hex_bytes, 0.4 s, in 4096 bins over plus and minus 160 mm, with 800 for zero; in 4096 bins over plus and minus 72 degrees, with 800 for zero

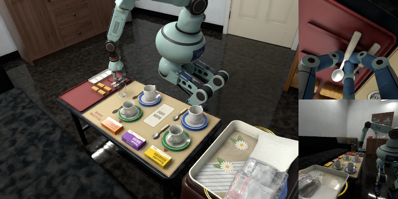R -266 788 1234, -1 100 0, 70 1 -72, 6, tips 0 -16 146, 8 5 145, -5 5 145. Base. Camera 1240, -5 62 79, 100 8 0

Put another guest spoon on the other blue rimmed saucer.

80588D5C57FF80080DFFF8008008008008008007EC7E8804800800800
